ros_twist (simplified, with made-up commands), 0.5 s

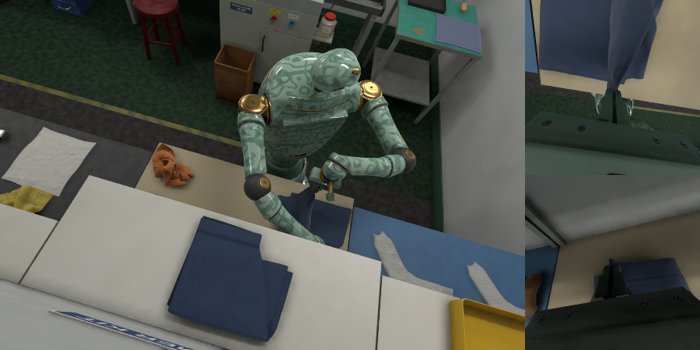R 761 -217 85, 70 -38 -60, -48 -88 0, 4. L 393 -43 182, -5 -8 -100, -48 -87 9, 3. Base. Camera 773 -464 1198, -42 20 -89, 24 96 10

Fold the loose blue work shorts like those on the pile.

right_twist: {linear: {x: 0.003, y: 0.009, z: -0.009}, angular: {x: -0.02, y: 0.06, z: -0.02}}
right_gripper: {position: 0.002}
left_twist: {linear: {x: 0.050, y: 0.101, z: -0.038}, angular: {x: -0.12, y: 0.06, z: -0.02}}
left_gripper: {position: 0.005}
cmd_vel: {linear: {x: 0.000, y: 0.000}, angular: {z: 0.000}}
